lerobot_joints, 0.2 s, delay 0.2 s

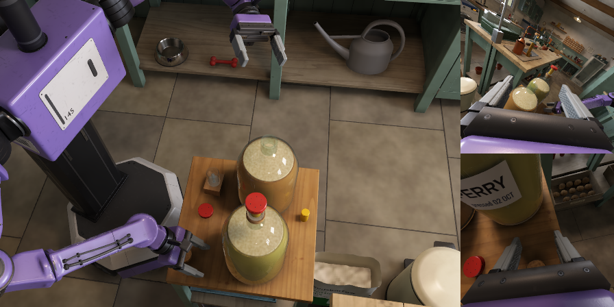R joints 85 52 61 112 17 50 64, 542 -174 40, 60 17 -78, 28 -96 0, 66. L joints 107 94 78 124 -29 -25 152, 522 245 400, 67 -73 -14, -66 -67 33, 94. Torso joints 707. Base. Camera 816 -420 1172, -27 44 -86, 89 46 -4
{"right_j1.pos": 85.4, "right_j2.pos": 52.0, "right_j3.pos": 61.0, "right_j4.pos": 111.7, "right_j5.pos": 16.7, "right_j6.pos": 49.5, "right_j7.pos": 64.0, "right_grip.pos": 70, "left_j1.pos": 107.4, "left_j2.pos": 94.5, "left_j3.pos": 77.9, "left_j4.pos": 124.2, "left_j5.pos": -28.7, "left_j6.pos": -24.9, "left_j7.pos": 152.0, "left_grip.pos": 100, "t1.pos": 706.9, "forward.pos": 0.0, "left.pos": 0.0, "turn_left.pos": 0.0}

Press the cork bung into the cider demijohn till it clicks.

{"right_j1.pos": 84.0, "right_j2.pos": 56.9, "right_j3.pos": 60.0, "right_j4.pos": 120.2, "right_j5.pos": 9.1, "right_j6.pos": 54.1, "right_j7.pos": 66.3, "right_grip.pos": 70, "left_j1.pos": 107.4, "left_j2.pos": 94.4, "left_j3.pos": 77.8, "left_j4.pos": 124.2, "left_j5.pos": -28.5, "left_j6.pos": -24.9, "left_j7.pos": 151.8, "left_grip.pos": 100, "t1.pos": 707.4, "forward.pos": 0.0, "left.pos": 0.0, "turn_left.pos": 0.0}
